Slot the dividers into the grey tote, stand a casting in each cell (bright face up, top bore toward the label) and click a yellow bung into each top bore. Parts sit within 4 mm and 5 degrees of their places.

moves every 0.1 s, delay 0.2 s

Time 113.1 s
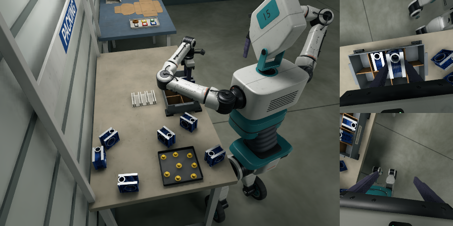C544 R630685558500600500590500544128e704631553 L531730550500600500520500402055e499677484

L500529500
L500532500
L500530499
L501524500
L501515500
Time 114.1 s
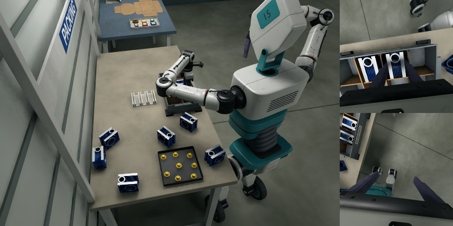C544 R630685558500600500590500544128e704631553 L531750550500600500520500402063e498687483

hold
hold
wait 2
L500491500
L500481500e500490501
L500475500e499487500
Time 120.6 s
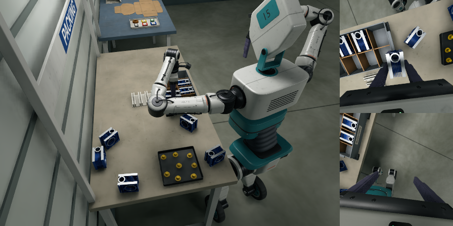C544 R630685558500600500590500544128e704631553 L509725512501600499512499401055e491681444

L501505511
L500502503
hold
hold
L499503499
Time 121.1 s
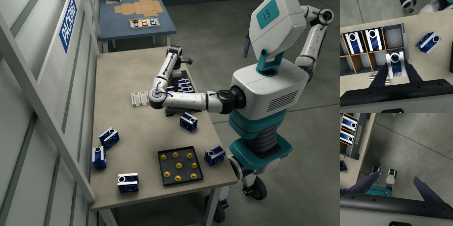C544 R630685558500600500590500544128e704631553 L511728524500600500520500402055e491682455

L499509498500500499500
L499516499
L499523499
L500529500
L500532500
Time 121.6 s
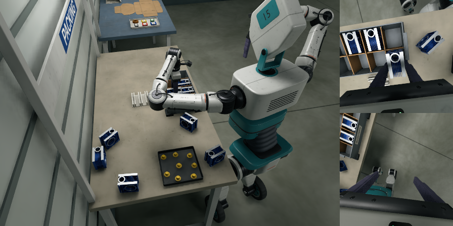C544 R630685558500600500590500544128e704631553 L511732524501600500520500402055e491684454

L500529500
L500523500
L500515499
L500509499500500500510
L500504500500500500505
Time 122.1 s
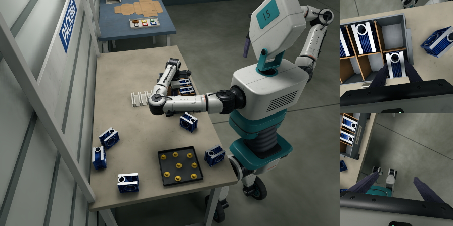C544 R630685558500600500590500544128e704631553 L511748524501600500520500402055e491689452

hold
hold
L500500500
hold
hold
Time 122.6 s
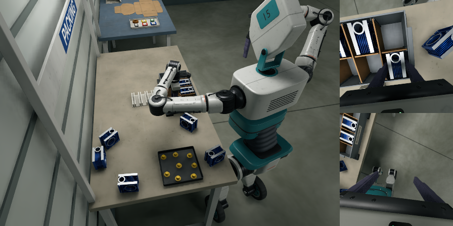C544 R630685558500600500590500544128e704631553 L511751524501600500520500402060e491690451

hold
L500491500
L500482500
L500472499e499489500
L499467495500500500520
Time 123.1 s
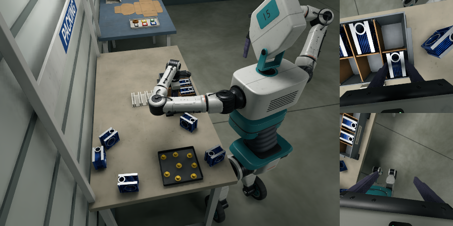C544 R630685558500600500590500544128e704631553 L511748524501600500520500402060e491689452

L493474481
L487486466
L482493454
L480495446500501500500
L479497443
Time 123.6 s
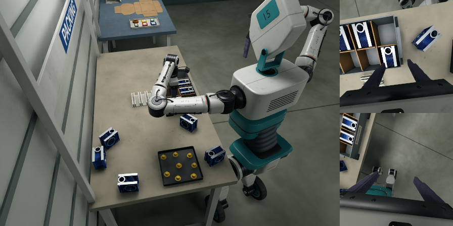C544 R630685558500600500590500544128e704631553 L505735510500600500520500402080e491684438

L479499443499502500500
L479499443
L479499443499502500500
L478500443e533497454
L478500443499501500500e534500460
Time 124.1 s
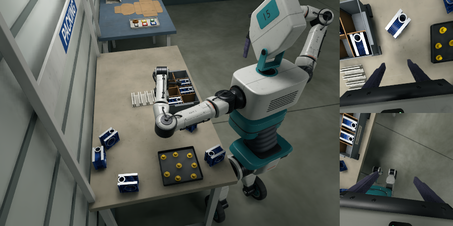C544 R630685558500600500590500544128e704631553 L494734482500600501517501401080e501681411

L478500443499502500500e534499466
L478500442499502500500e533499471
L478500443499502500500e530499477
L479500443499502500500e526501482
L479500443e523496486
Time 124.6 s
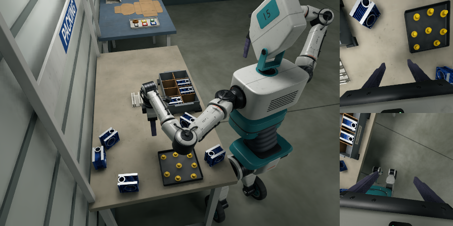C544 R630685558500600500590500544128e704631553 L481734450501600501514501401080e519680389

L478500443499502501500e522488488
L478500443e517488492
L478501443499502501500e511494495
L477502443e504499498
L477502443499501501500
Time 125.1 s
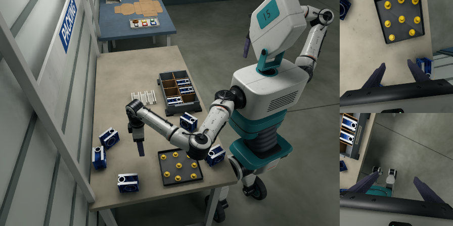C544 R630686558500600500590500544128e704631553 L469734419501600501510501401080e532677381

L479504447499501501500
L481506453
L486508465
L491508478
L494505490
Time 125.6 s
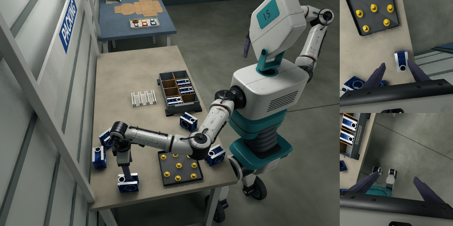C544 R630685558500600500590500544128e704631553 L457737390500600501509501400080e532677381

hold
hold
hold
hold
hold
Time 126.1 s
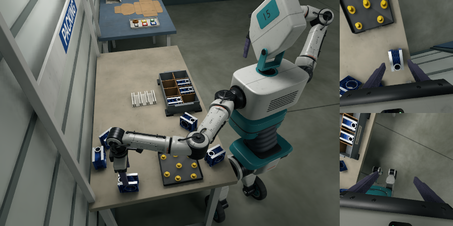C544 R630685558500600500590500544128e704631553 L455738387500600500508500400080e530678382

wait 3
L499511501500501500500
L499521500
L498525500
L499524500
L500517501
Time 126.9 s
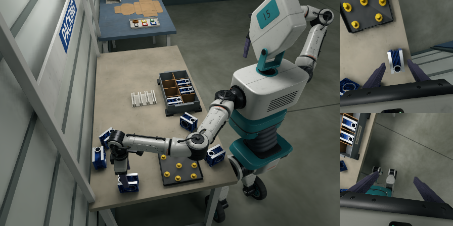C544 R630685558500600500590500544128e704631553 L455744387500600500508500400080e530679382

L500509501500500500460
L500503500500500500460
L500501500500500500460
hold
hold
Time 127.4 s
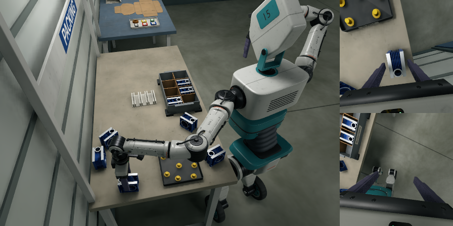C544 R630685558500600500590500544128e704631553 L455751387500600500508500400080e530681382

L500500500500500500460
L500500500500500500490
L500500500500500500490
L500499500500500500490
L500492500
L500482502500501500500
L503469509500503500500
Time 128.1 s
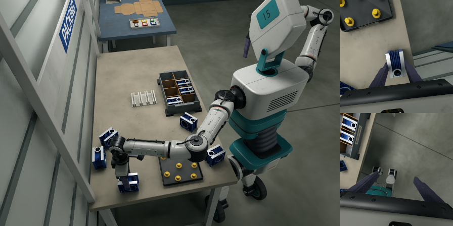C544 R630685558500600500590500544128e704631553 L455751387500600500508500400055e530681382

L505460517500507500500
L509459530500513500500
L513464543500519500500e501494500
L516473551500527499500e500493501
L517481556501533499500e498486503
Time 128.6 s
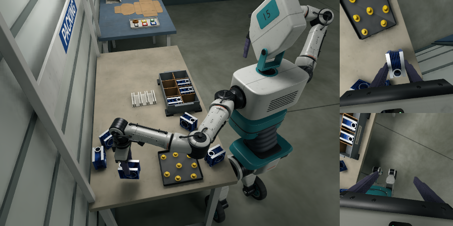C544 R630685558500600500590500544128e704631553 L459731400499600499488499401055e531676381

L517488558501535499500
L518492559501537499500e490491507
L518496560501538499500e486491510
L518499560501537499500e481498512
L518500560501537500500e475506516
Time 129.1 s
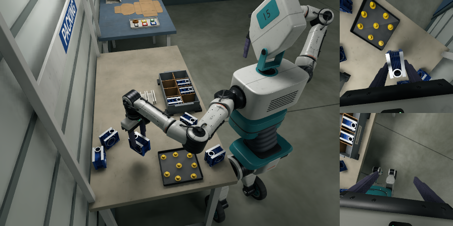C544 R630685558500600500590500544128e704631553 L469724431500600499429500430055e527670385

L517499560501538500500
L518499560500538500500
L518500560500537499500
L517500559501537499500
L517500559501537500500
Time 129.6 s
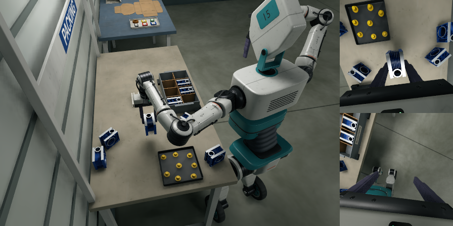C544 R630685558500600500590500544128e704631553 L480724464500600499400500494055e511674398

L518500559501536500500
L518500559501536500500
L517499559500537500500e473519558
L517499559500537500500e479515561
L518500559501536500500e486508561
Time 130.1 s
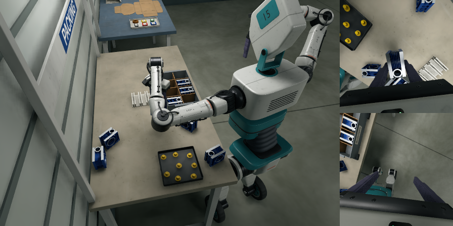C544 R630685558500600500590500544128e704631553 L489724493500600500417500555055e497682419

L518500559501535500500e492500558
L518501559501530500500e496489555
Re499500500 L518502559501524500500e501484551
L516503555501516500500e505485546
L514504549501510500500e508488543
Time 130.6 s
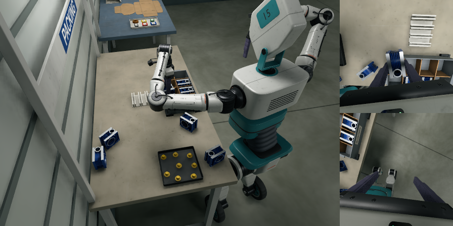C544 R630685558500600500590500544128e704631553 L500725525501600499467501594055e491684453

L510506537502505501500
L506506523
L503504511501499500500
hold
L500500500
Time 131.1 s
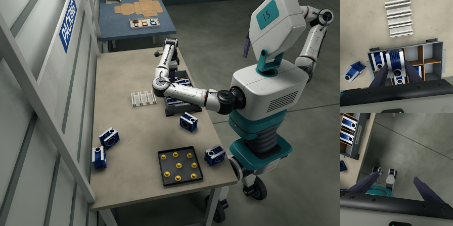C544 R630685558500600500590500544128e704632553 L507728546500600500480500598055e494680474

hold
hold
hold
L501504500
L501510500500500501500
L501517500
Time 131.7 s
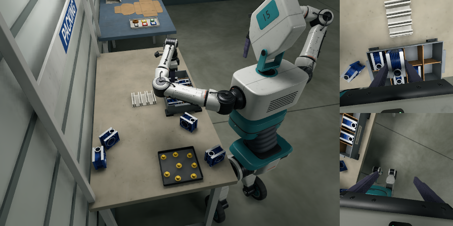C544 R630685558500600500590500544128e704632553 L507728546500600500480500598055e495680474

L500522500
L500529499
L500533499
L500530500
L500523500
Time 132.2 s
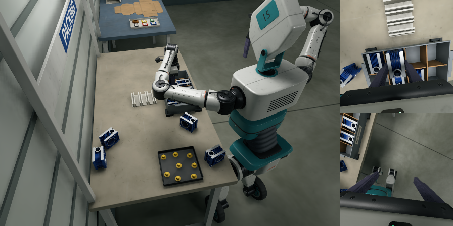C544 R630685558500600500590500544128e704632553 L507741546499600500480500598055e494686473

L500515500
L500509500500500500510
L500503500500500500505
hold
hold
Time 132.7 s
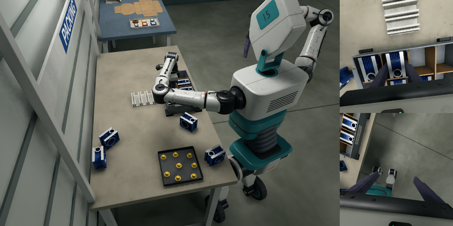C544 R630685558500600500590500544128e704632553 L507750546499600500480500598055e494689472

L500501501
hold
hold
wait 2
L500491500e500493501
L500482500
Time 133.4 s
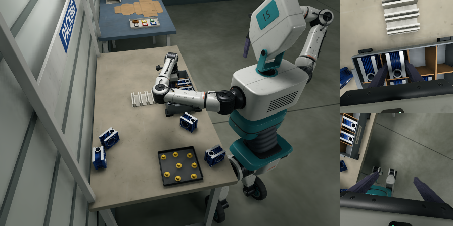C544 R630685558500600500590500544128e704632553 L507751546499600500480500598060e494689472

L500476500
L500475500
L500483500
hold
hold
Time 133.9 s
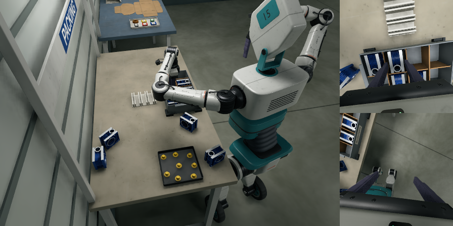C544 R630685558500600500590500544128e704631553 L507740546499600500480500598060e494685473

hold
L500492500500500500472
L500486501
L498494502500500499500
L497505502
L498506501
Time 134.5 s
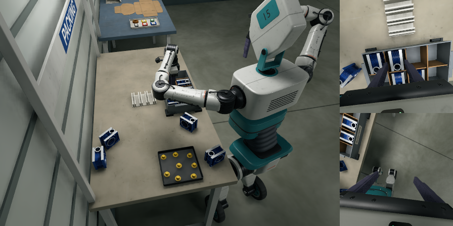C544 R630685558500600500590500544128e704631553 L507737546499600500480500598060e494683473

hold
L500500500
hold
hold
hold
L500508500
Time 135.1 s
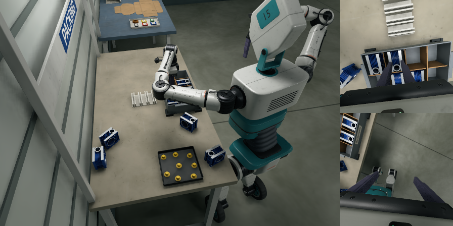C544 R630685558500600500590500544128e704631553 L506738546500600500480500598032e494684474

L501516500
L500516499
L500513499
L500509500
L500506500
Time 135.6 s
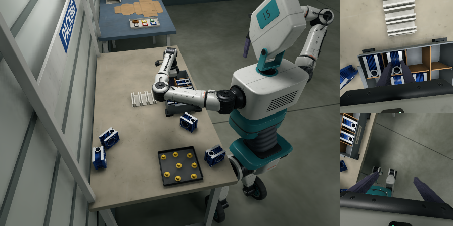C544 R630685558500600500590500544128e704631553 L506744546500600500480500598032e494687473

L500505500
hold
L501505498
L502505497
hold
hold
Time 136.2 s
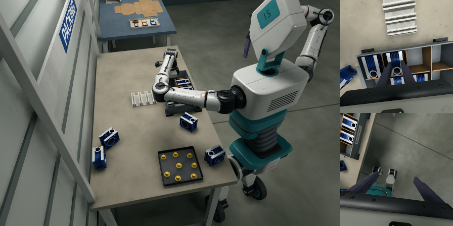C544 R630685558500600500590500544128e704631553 L506745546500600500480500598032e494687473

hold
L501502498
L501499498
L499492496
L495485492500500500540
L485482480501498500540e494490478
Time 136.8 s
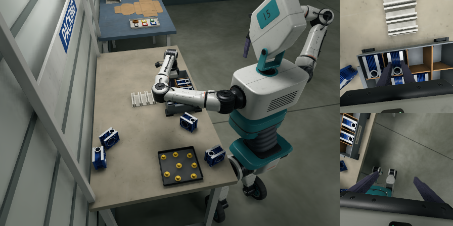C544 R630685558500600500590500544128e704631553 L507744545500600500480500598032e494687472

L475484467501495500540
L469488457501490500540
L465492452501485500540
L464496450502481501527
L463498450502479501500
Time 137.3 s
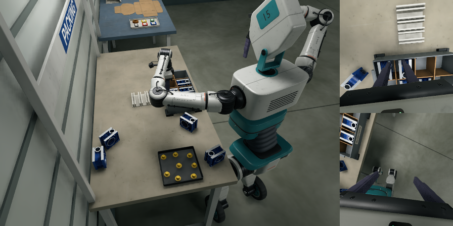C544 R630685558500600500590500544128e704631553 L496737532500600502472498596053e491684457

L463498450502477501500
L463499450502477502500
L463500450501477503500
L463500450501477502500
L462500450501477502500
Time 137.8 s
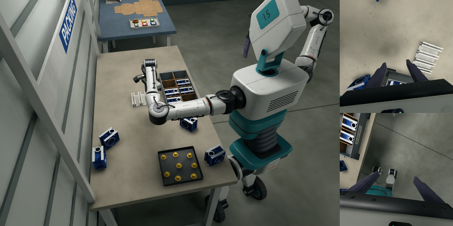C544 R630685558500600500590500544128e704631553 L475735505496600506436493577072e493683429

L462500449501477503500
L462500449501477503500
L463499450501477503500
L463500449500477503500
L462500449500477504500e507501488
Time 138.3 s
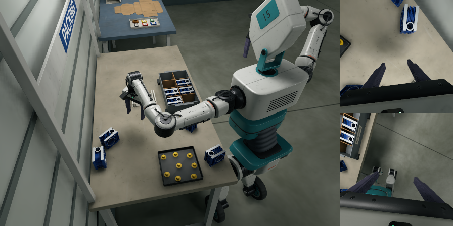C544 R630685558500600500590500544128e704631553 L454735477489599506410488541080e501682411

L462500449500477504500e504502493
L463500449500477504500e501501497
L463501448499479503500
L463502449499483503500
L465503452499488503500
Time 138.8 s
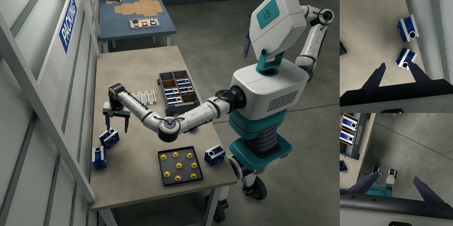C544 R630685558500600500590500544128e704631553 L432735449483598500402483498080e504682405

L468504457499492502500
L476505468499496501500
L484506480
L492504491
L497501498499500501500
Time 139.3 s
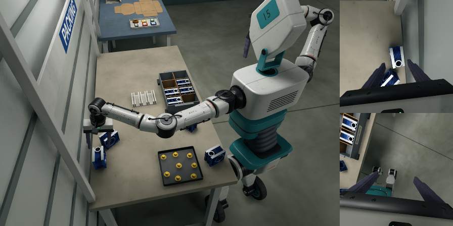C544 R630685558500600500590500544128e704631553 L414737424481598496405481477080e500682413

hold
hold
L499510501
L499521502
L499525502
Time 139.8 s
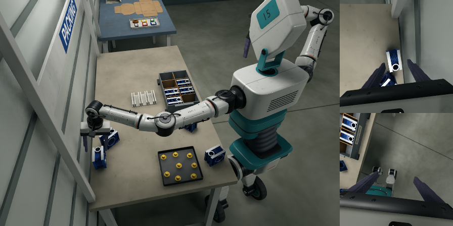C544 R630685558500600500590500544128e704631553 L413738422480598495405480477080e499682413

L500524501
L500517500
L500509500500500500460
L500503501500500500460
L500501501500500500460
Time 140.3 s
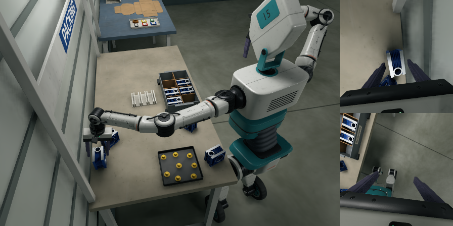C544 R630685558500600500590500544128e704631553 L412750423480598495405479477080e500682413

L500500500
L500500499500500500460
L500501499500500500490
L499501500500500501490
L499494500500500501490
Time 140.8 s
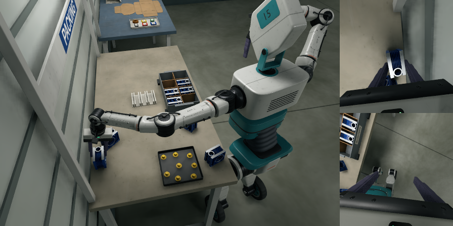C544 R630685558500600500590500544128e704631553 L413750423480598495405480477057e500682413

L499483500
L501467502500502500490
L504453507500504499490
L510449517500507499490
L516455528500510499500
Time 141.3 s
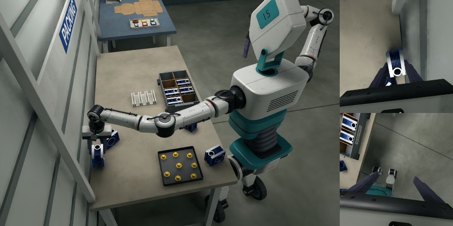C544 R630685558500600500590500544128e704631553 L412742423480598495405479478055e500682412

L523473540500513498500
L529490551501516498500
L533498556500519497500
L534500557500520496500
L535501558500520496500
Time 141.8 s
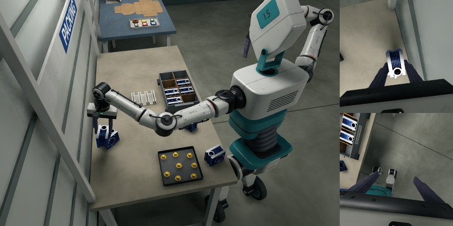C544 R630685558500600500590500544128e704631553 L423724441481598499402481499055e500681411

L535501558500520497500
L535500558500521497500
L535500557500521496500
L534500557500520497500
L534500557499520498500
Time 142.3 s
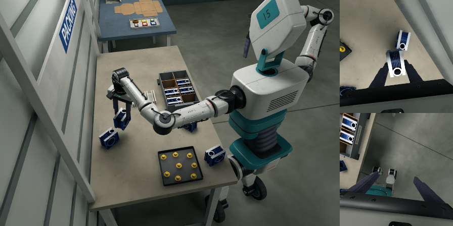C544 R630685558500600500590500544128e704631553 L444724475488599505409487540055e497682418

Re499500500 L534499557499520497500e488499534
L534499557499520497500
L533498555499519498500
L534500555498520498500
L533500555498520499500
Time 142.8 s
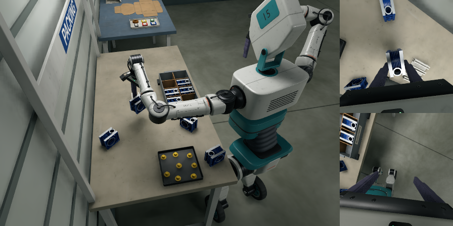C544 R630685558500600500590500544128e704631553 L462724503494600505428492568055e492682433

L533500555498519499500
L533500555499519499500e503496550
L533500556499519499500
L532500555499516499500
L532501555499513500500
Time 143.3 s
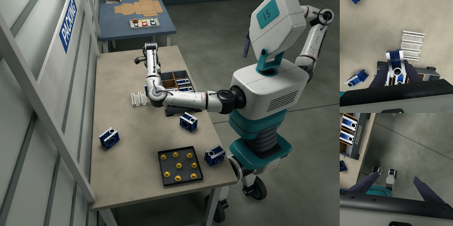C544 R630685558500600500590500544128e704631553 L483725536499600502461498592055e492681467

L530503552500509500500
L527504547500506500500
L520506535
L513507522
L505505510
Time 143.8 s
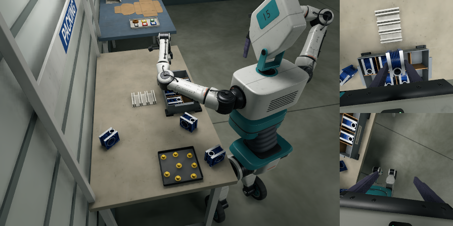C544 R630685558500600500590500544128e704631553 L500726563501600499480501598055e504680493

L501501503
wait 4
L500499499
hold
hold
hold
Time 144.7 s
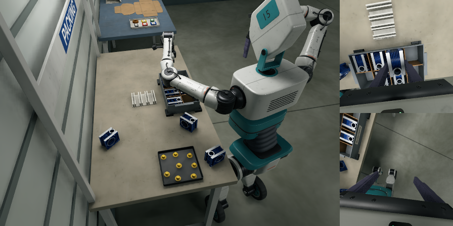C544 R630685558500600500590500544128e704631553 L502728567500600500480500598055e505680495

L502503500503501501500
L504507500506501502500e490504485
L503514500
L501520500
L500528501
L500531500
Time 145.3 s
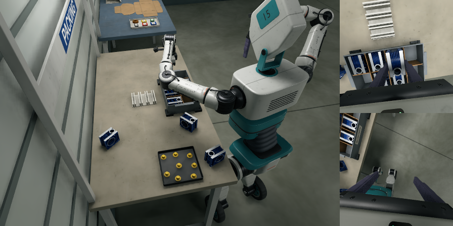C544 R630685558500600500590500544128e704631553 L503732567498600506481494598055e502682490

L500528499
L500522500
L501514500
L501508500500501500510
L500503500500500501505
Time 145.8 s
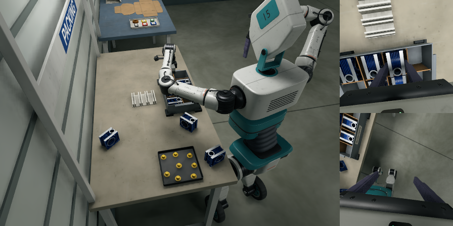C544 R630685558500600500590500544128e704631553 L503747567499600505480495598055e502689489

hold
L500501500500500500500
hold
hold
L500500500
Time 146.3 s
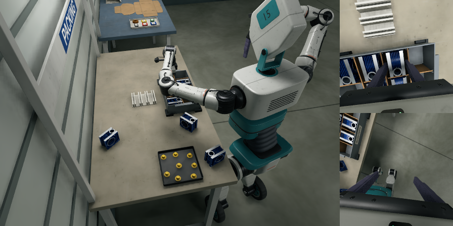C544 R630685558500600500590500544128e704631553 L503749567498600505481494598063e502690489

hold
hold
L499492500
L500482500
L500471500
